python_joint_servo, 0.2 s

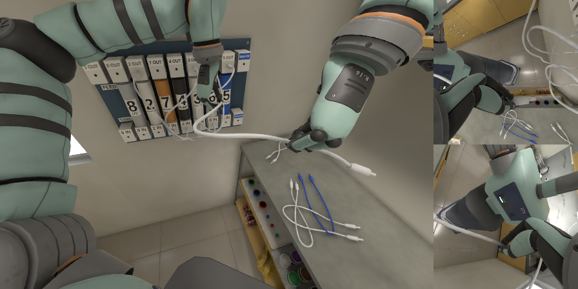R joints 119 56 -70 107 -61 99 52, 282 -24 1353, 30 29 -91, -95 16 -26, 0, tips 9 35 104, 15 38 104, 6 38 53. L joints 115 65 -81 97 -94 115 1, 445 155 1320, 56 -29 -77, 76 -18 62, 2, tips 12 -31 105, 17 -47 106, 4 -44 106. Torso joints 364. Base. Head 20 40. Camera 87 29 1503, 70 26 -66, 34 -94 -1
right.servo_j([2.071, 0.969, -1.217, 1.863, -1.067, 1.736, 0.916])
right.gripper.move(0.000)
right.move_thumb(0.009, 0.035, 0.104)
right.move_index(0.015, 0.038, 0.104)
right.move_middle(0.006, 0.038, 0.053)
left.servo_j([2.002, 1.138, -1.412, 1.685, -1.639, 2.003, 0.015])
left.gripper.move(0.002)
left.move_thumb(0.012, -0.031, 0.105)
left.move_index(0.017, -0.047, 0.106)
left.move_middle(0.004, -0.044, 0.106)
torso.move(0.364)
base.move(0.000, 0.000, 0.000)
head.move(0.347, 0.699)

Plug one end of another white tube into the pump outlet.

right.servo_j([2.021, 0.966, -1.187, 1.954, -1.004, 1.464, 1.209])
right.move_thumb(0.016, 0.062, 0.091)
right.move_index(0.020, 0.014, 0.089)
right.move_middle(0.006, 0.038, 0.052)
left.servo_j([2.092, 1.226, -1.466, 1.738, -1.754, 2.057, -0.070])
left.gripper.move(0.000)
left.move_thumb(0.014, -0.040, 0.102)
left.move_index(0.017, -0.042, 0.104)
left.move_middle(0.004, -0.040, 0.104)
